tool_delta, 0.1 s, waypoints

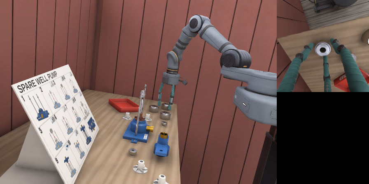R 224 384 1388, 0 100 0, 36 0 -93, 72. Base. Camera 410, 3 23 97, 99 -13 0

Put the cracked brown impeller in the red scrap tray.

R500500458500500499500 B500500500
